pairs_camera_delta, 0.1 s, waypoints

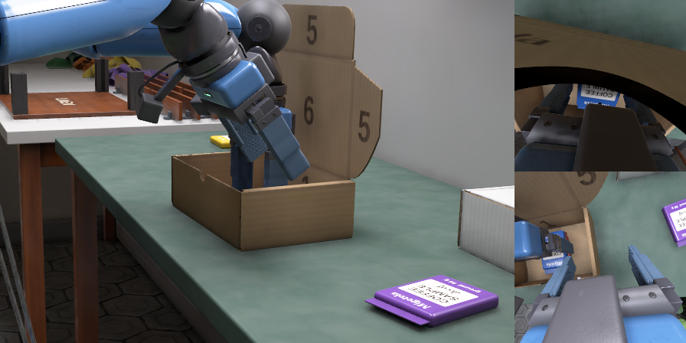R 18 -18 968, 49 76 43, 44 21 -88, 94. L 1 34 1123, -3 98 20, 43 19 -88, 90. Base. Camera 300, 2 -98 -21

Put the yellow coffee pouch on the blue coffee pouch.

R: position x=+0 y=-1 z=-1 rotation rx=+0.0 ry=+0.1 rz=+0.1 | L: position x=+1 y=-29 z=-6 rotation rx=+0.0 ry=-0.1 rz=-0.2 | base forward=+0 left=+0 turn_left=+0.0
